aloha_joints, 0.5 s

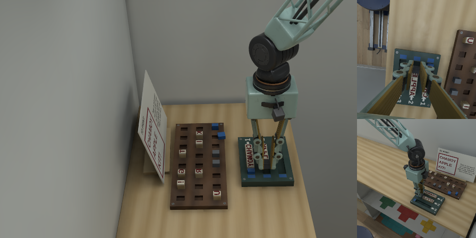R joints -43 39 108 0 34 43, 568 506 945, -1 0 -100, 0 100 0, 19. Torso joints 144. Base. Camera -440 648 1850, 80 7 -60, 4 -100 -6
[-0.753, 0.678, 1.877, 0.007, 0.592, 0.749, 0.11, 0.144, 0.000, 0.000, 0.000]

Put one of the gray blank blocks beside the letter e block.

[-0.751, 0.694, 1.878, 0.008, 0.575, 0.746, 0.06, 0.144, 0.000, 0.000, 0.000]
